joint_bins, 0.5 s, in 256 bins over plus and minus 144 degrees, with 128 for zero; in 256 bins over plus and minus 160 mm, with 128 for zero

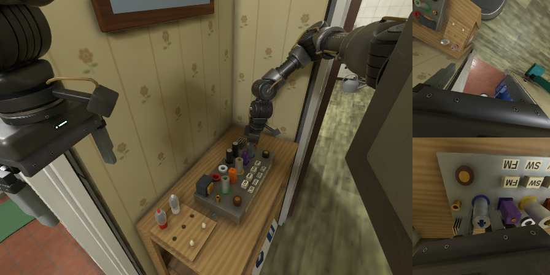R joints 76 80 -119 109 -43 -18 114, 344 -532 90, 14 -1 -99, 4 100 0, 31. L joints 121 3 -111 78 -78 35 163, 558 61 453, 0 0 -100, 0 100 0, 110. Torso joints 874. Base. Camera 308 203 671, 26 -78 -58, -96 -28 -6

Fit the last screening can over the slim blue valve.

128 128 128 128 128 128 127 106 128 128 128 128 128 128 128 255 128 128 128 128
